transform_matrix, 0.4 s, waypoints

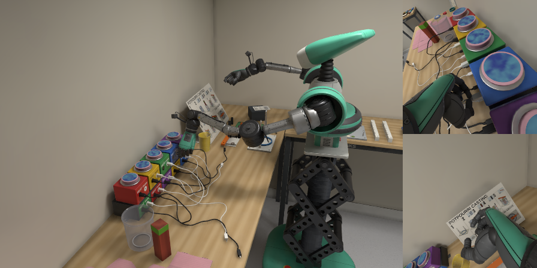R 549 -243 362, 51 72 -47, 76 -63 -16, 16, tips 17 25 107, 17 69 108, 7 44 74, -10 40 66, -21 39 60. L 652 224 107, 25 -23 -94, 6 -97 25, 0, tips 14 -39 107, 19 -54 109, 7 -45 63, -10 -43 56, -22 -42 50. Base. Camera 49 1494 895, 33 -84 -43, -94 -35 -4
right matrix: 0.416 0.756 0.506 0.549 0.272 -0.634 0.724 -0.243 0.868 -0.163 -0.469 0.362; gripper: 0.016; thumb: 0.017 0.025 0.107; index: 0.017 0.069 0.108; middle: 0.007 0.044 0.074; ring: -0.010 0.040 0.066; little: -0.021 0.039 0.060
left matrix: 0.967 0.057 0.250 0.652 0.117 -0.966 -0.233 0.224 0.228 0.254 -0.940 0.107; gripper: 0.000; thumb: 0.014 -0.039 0.107; index: 0.019 -0.054 0.109; middle: 0.007 -0.045 0.063; ring: -0.010 -0.043 0.056; little: -0.022 -0.042 0.050
base: 0.000 0.000 0.000

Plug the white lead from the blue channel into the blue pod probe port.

right matrix: 0.417 0.755 0.505 0.551 0.272 -0.635 0.723 -0.243 0.867 -0.164 -0.470 0.361
left matrix: 0.965 0.053 0.255 0.645 0.115 -0.965 -0.234 0.226 0.234 0.255 -0.938 0.110; thumb: 0.018 -0.032 0.108; index: 0.019 -0.061 0.108; middle: 0.007 -0.045 0.071; ring: -0.010 -0.040 0.065; little: -0.021 -0.040 0.058
base: 0.001 0.000 -0.001
